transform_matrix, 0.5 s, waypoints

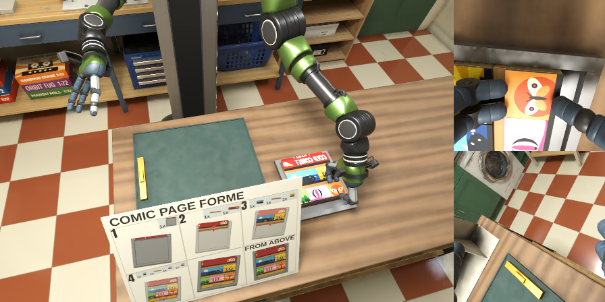R 472 -212 216, 81 -18 -56, -51 -69 -51, 126, tips 0 -75 146, 12 74 147, -12 74 147. L 586 524 25, 0 1 -100, 96 26 0, 38, tips 0 28 129, 12 -27 131, -12 -27 131. Base. Camera 981 164 794, -56 2 -83, -3 100 4
right matrix: 0.298 -0.505 0.810 0.472 -0.697 -0.695 -0.177 -0.212 0.652 -0.512 -0.559 0.216; gripper: 0.126; thumb: 0.000 -0.075 0.146; index: 0.012 0.074 0.147; middle: -0.012 0.074 0.147
left matrix: -0.264 0.965 -0.003 0.586 0.965 0.264 0.005 0.524 0.006 -0.001 -1.000 0.025; gripper: 0.038; thumb: 0.000 0.028 0.129; index: 0.012 -0.027 0.131; middle: -0.012 -0.027 0.131
base: 0.000 0.000 0.000

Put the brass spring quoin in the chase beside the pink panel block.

right matrix: 0.297 -0.505 0.810 0.472 -0.697 -0.695 -0.177 -0.212 0.652 -0.512 -0.559 0.216
left matrix: -0.264 0.965 -0.003 0.586 0.965 0.264 0.005 0.524 0.006 -0.002 -1.000 0.039; gripper: 0.048; thumb: 0.000 0.033 0.130; index: 0.012 -0.032 0.131; middle: -0.012 -0.032 0.131
